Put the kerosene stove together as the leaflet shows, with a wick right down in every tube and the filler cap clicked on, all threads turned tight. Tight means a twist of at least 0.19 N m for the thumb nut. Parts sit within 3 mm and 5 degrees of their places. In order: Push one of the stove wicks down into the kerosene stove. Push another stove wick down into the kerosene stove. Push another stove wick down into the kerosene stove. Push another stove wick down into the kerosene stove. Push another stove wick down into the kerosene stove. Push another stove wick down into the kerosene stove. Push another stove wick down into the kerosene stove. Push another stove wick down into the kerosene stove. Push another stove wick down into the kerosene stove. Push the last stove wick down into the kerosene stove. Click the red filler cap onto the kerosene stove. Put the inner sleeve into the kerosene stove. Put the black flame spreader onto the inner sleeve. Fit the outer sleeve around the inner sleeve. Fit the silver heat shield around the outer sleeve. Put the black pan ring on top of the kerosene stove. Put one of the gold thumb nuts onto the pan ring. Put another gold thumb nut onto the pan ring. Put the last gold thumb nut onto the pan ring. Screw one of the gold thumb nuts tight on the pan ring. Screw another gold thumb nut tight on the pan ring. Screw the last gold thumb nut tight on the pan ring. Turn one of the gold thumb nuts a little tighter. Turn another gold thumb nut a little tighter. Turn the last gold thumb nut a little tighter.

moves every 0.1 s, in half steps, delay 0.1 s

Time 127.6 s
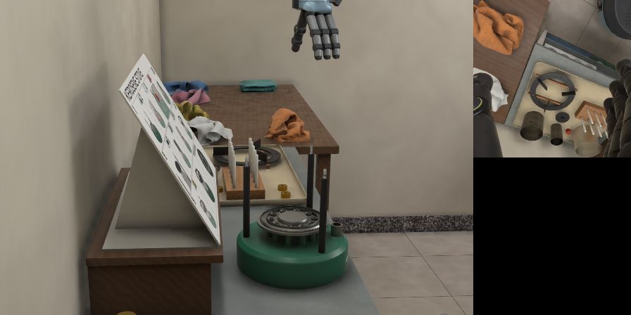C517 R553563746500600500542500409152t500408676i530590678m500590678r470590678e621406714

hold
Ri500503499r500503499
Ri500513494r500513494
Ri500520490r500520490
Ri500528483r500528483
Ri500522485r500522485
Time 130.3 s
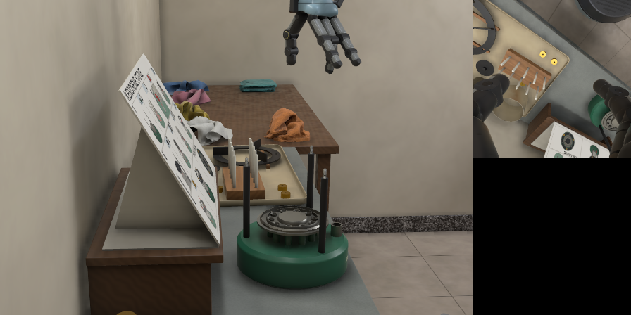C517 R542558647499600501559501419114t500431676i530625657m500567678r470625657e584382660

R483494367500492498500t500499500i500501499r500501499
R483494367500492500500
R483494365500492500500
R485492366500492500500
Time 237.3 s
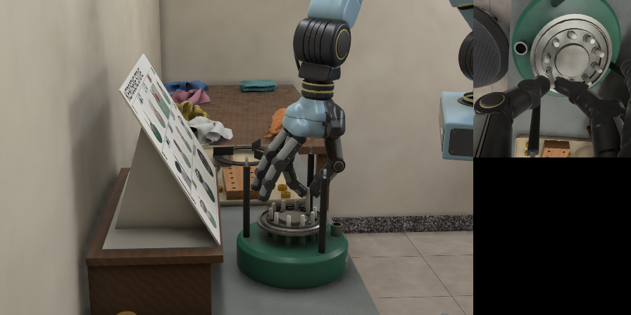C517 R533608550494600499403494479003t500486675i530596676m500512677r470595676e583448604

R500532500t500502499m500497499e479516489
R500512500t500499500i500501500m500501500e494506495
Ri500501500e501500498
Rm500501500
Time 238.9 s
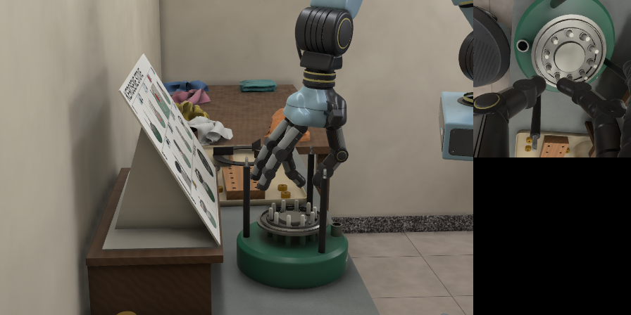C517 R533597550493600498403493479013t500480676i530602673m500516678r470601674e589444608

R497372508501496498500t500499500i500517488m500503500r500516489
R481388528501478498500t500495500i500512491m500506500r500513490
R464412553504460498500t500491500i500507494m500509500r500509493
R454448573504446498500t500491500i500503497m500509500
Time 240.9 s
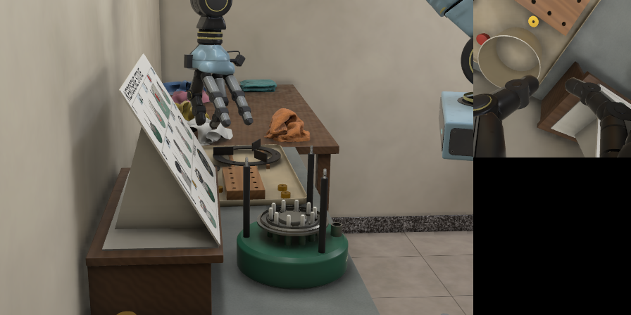C517 R478591635496600492562496422035t500470676i530625657m500528678r470625657e576461670

R436546602499436504500
R435546604499436504500
R438554597499440504500
R443562587499446504500
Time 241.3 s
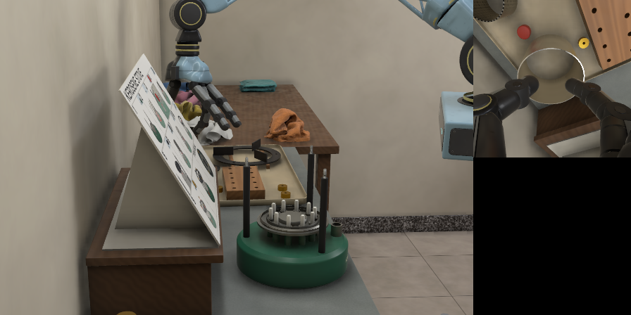C517 R464601657498599489591497459035t500470676i530625657m500528678r470625657e568481688

R457572566500458503500
R474578538500474503500e472574526
R488578516500488503500
R496572505
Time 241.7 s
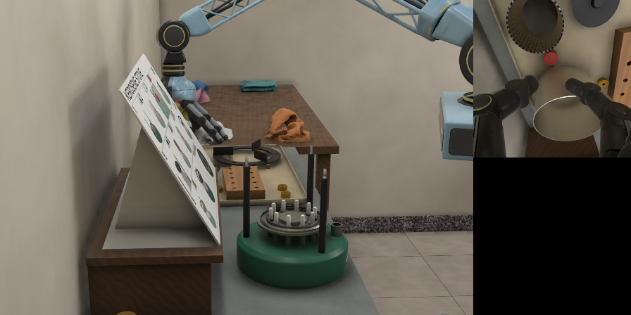C517 R456617670501599488599498486035t500470676i530625657m500528678r470625657e560500698

R500550497
R501522496
hold
R502498501
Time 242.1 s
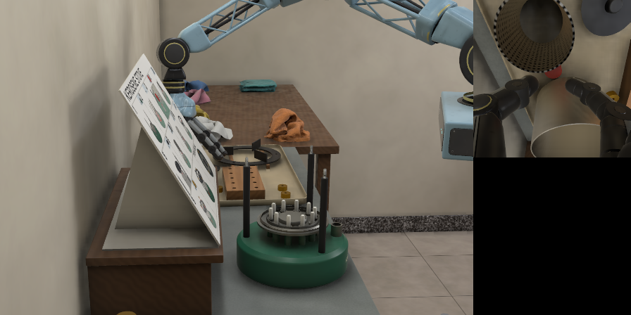C517 R456626670500599488599498486035t500470676i530625657m500528678r470625657e557507699

R500500500
R500502500501494498500
R500506497501484496500
R501514496502474491500
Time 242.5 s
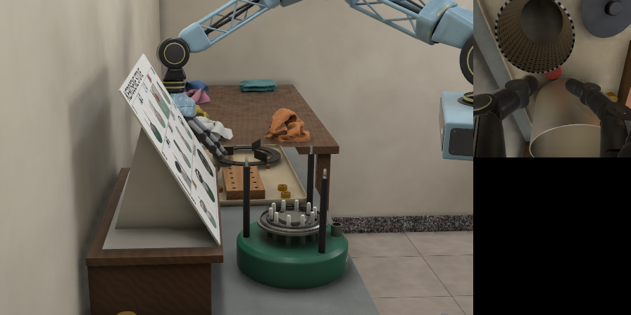C517 R456626670501599488599498489035t500470676i530625657m500528678r470625657e557507698

R502520494503466490500
R502530494502472491500
R500536497501486496500
R500538500501496498500
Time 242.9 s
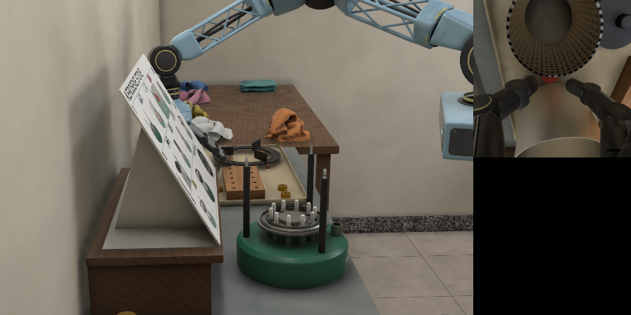C517 R457631669510599490599491509035t500470676i530625657m500528678r470625657e553513696

R500530500
R501518498t500503500m500497500
Rt500504500m500496500
Rm500496500
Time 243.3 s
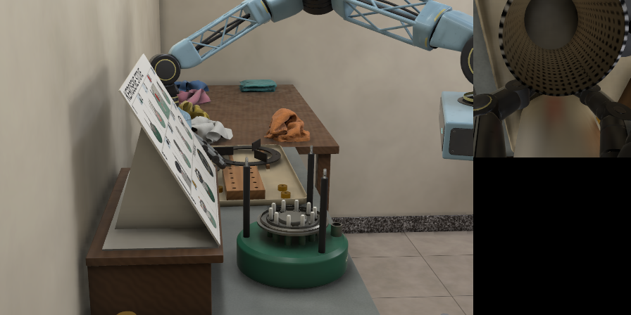C517 R456636669509599491599492510032t500471675i530625657m500527678r470625657e551516696

R503508500t500504500m500496500
Rm500496500
Rt500503500m500496500
Rt500500501m500498499
Rt500503499i500496503m500494498r500496503
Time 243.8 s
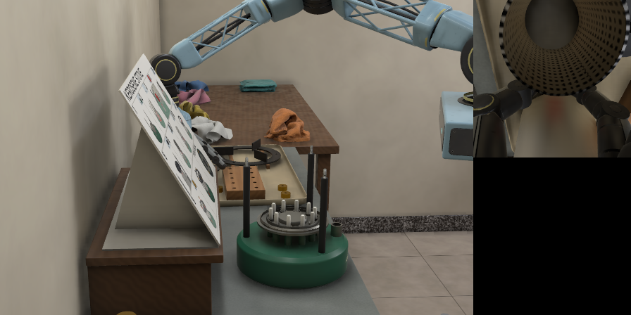C517 R456636669509599491599492510026t500473675i530625657m500523678r470625657e551516696

Rt500506498i500493506m500490496r500493506
Rt500507498i500492506r500493506
R503504500i500492506m500490497r500492506
R503498500i500492506r500492506
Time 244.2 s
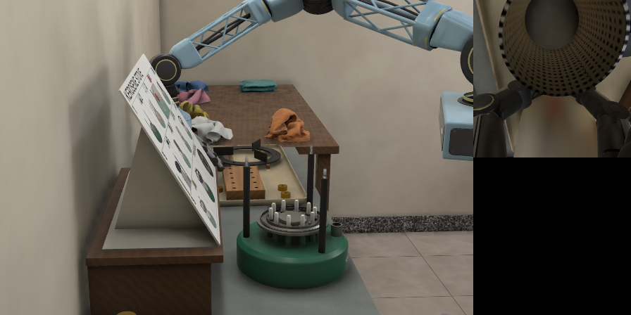C517 R456636669509599491599492510024t500474675i530617663m500521677r470618663e551516696

R503474500i500492505r500492506
R500438500t500507498i500492505r500492505
R500402500i500492505r500492505e520452497
R500380500i500492504r500492505e525444497
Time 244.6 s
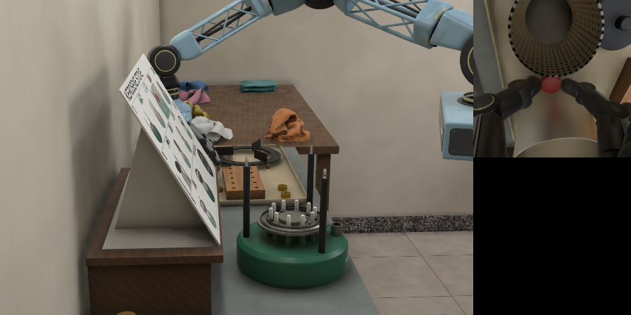C517 R457627669509599491599492510024t500474675i530608669m500521677r470608670e552512696

R503370500i500492504r500492505e528438494
R505368496500502500500i500493504e529436492
R523376487500506500500e538430494
R551388476500510497500i500496503r500499500
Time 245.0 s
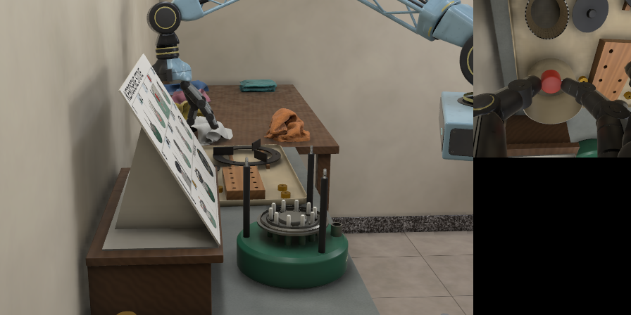C517 R458600668509599491599492509024t500474675i530599674m500521677r470600675e559499695

R578406461500516497500
R593426448498520499500
R598446434498526499500i500498501r500497501
R598460421498530499500
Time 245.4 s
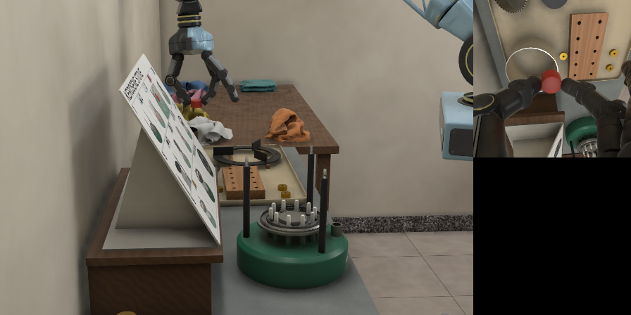C517 R474582659507599490600492496024t500474675i530596676m500521677r470599675e573479693

R591476408500534497500
R584490398500538497500r500498501
R580498393497542498500
R580500390497542498500
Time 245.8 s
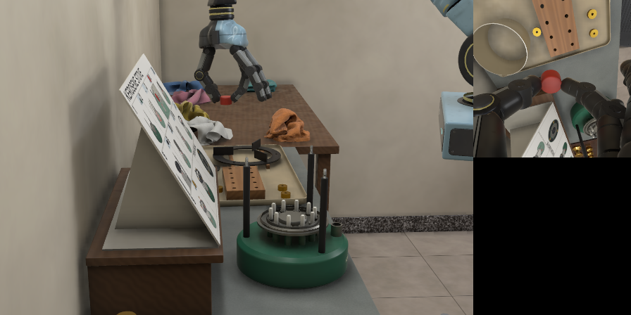C517 R493577639505599489595492470024t500474675i530595676m500521677r470596676e587461684

R578500391498540499500
R577500390498540499500
R578500388498542499500
R578500391498542499500
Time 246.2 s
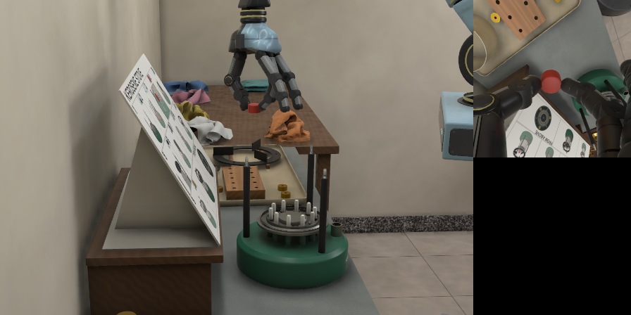C517 R510577616501599488581492443024t500474675i530595676m500521677r470595676e596448669

R578500391497540500500
R578500391497540500500
R578500391498542499500
R577502390498542499500
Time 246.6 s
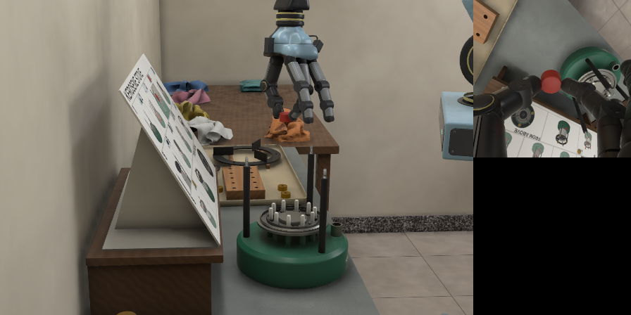C517 R527577593497599488560492421024t500474675i530595676m500521677r470595676e606438651

R573504395498538499500
R567504403498534499500
R557510410498532499500e510494457
R543526417498526499500e469508484
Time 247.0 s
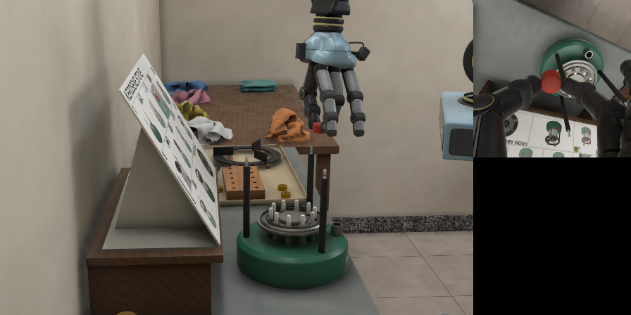C517 R542578572494599489536492407024t500474675i530595676m500521677r470595676e614433634

R531542420497518500500e431520498
R519554426497512500500e407532499
R507564435498508499500e391544497
R497572445e385554492
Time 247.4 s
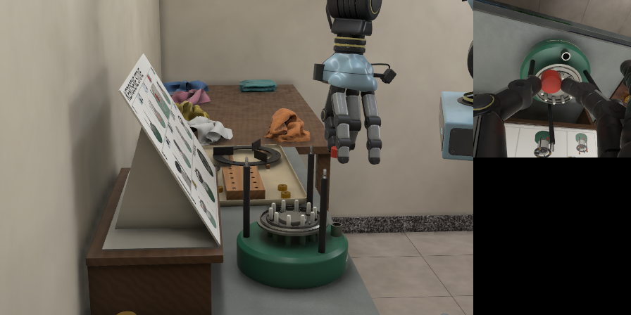C517 R548587555492599490523492403024t500474675i530595676m500521677r470595676e602437631

R491578453e395554480
R492580461e416548461
R496578472e444534445
R498570486
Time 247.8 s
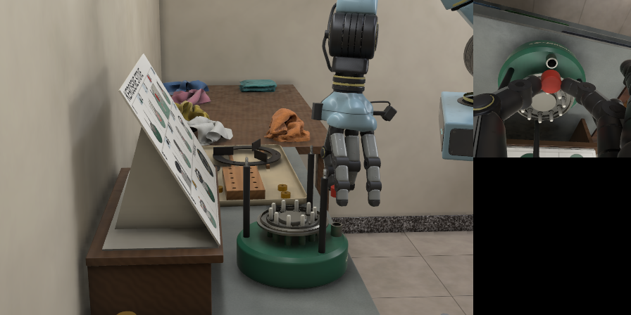C517 R547604546493599490522492403024t500474675i530595676m500521677r470595676e580448626

R499548494
R500522500
hold
hold
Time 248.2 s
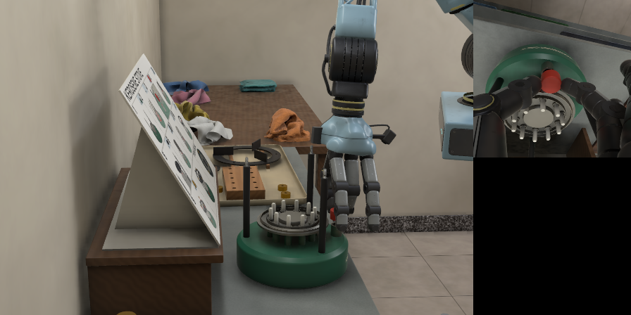C517 R547613544493599489522491403024t500474675i530595676m500521677r470595676e574452618

hold
R499500502
hold
R499500502
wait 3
R499510502t500513496i500503498m500483494r500503498
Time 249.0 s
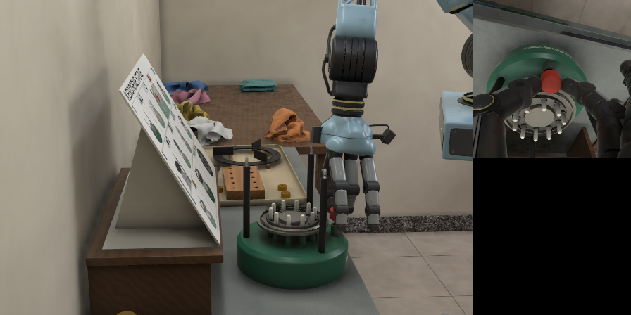C517 R546613544493599489522491403024t500474675i530595676m500521677r470595676e574452618

R498520503t500520493m500472488r500504498
R497522500t500522492i500502499m500469486r500502499
R500518500t500522491i500499500m500468485r500499500
R500516500i500498501r500498501
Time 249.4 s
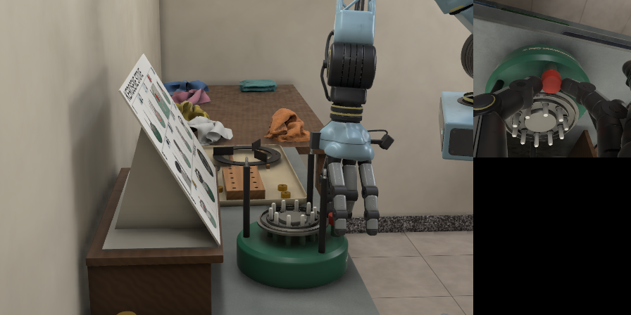C517 R546616545493599489522491403022t500476675i530597675m500521677r470598675e572454616

R502518501r500498501
R502522501t500520492i500499501
R498518499
R498514499
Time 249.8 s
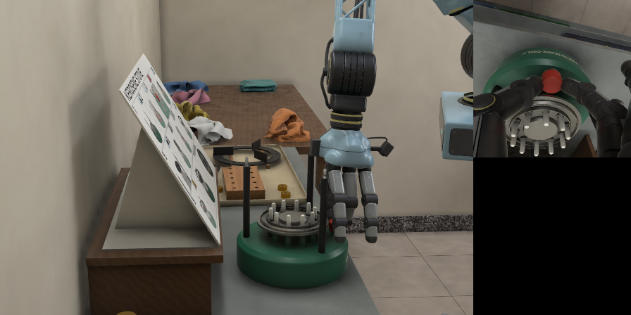C517 R546620545493599490522491403021t500477674i530596676m500521677r470596676e570455614

R498516499
R498516499
hold
hold
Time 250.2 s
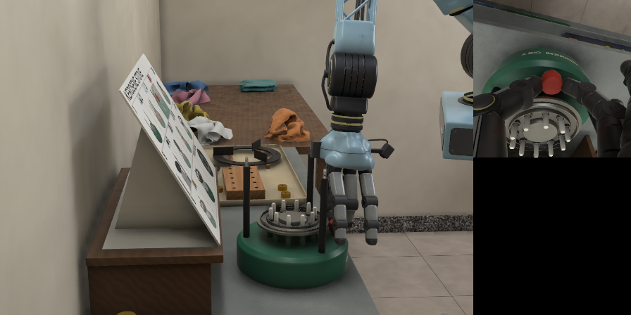C517 R546620545492599489522491403022t500476674i530595676m500521677r470595676e570455613

R498506499t500518493i500499500m500470487r500499501
R498496499t500514496m500476491
R497494500t500511497m500480493
R497492500t500509498m500484495r500499500
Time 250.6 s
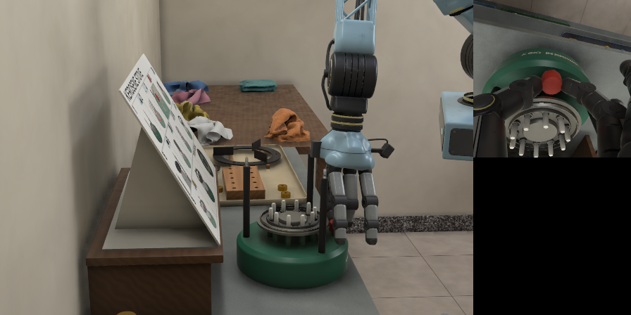C517 R546620545493599489522491403022t500476675i530594676m500521677r470595676e571455613

R497490500t500508497m500486495
R497490500t500507498m500487496
Rm500488496
R498492499t500506498m500489496
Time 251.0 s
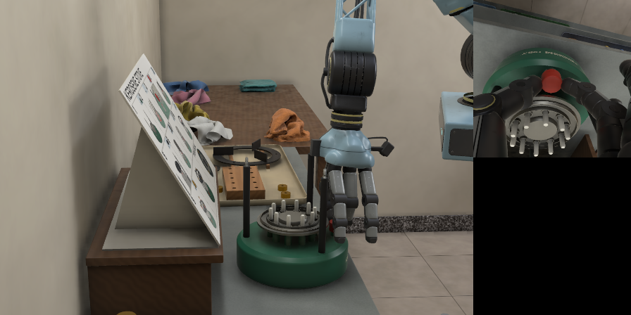C517 R546619545493599490522491403024t500475675i530594676m500522678r470594677e571455614

hold
Rm500490496
Rt500504499m500493498
Rt500501500m500498500
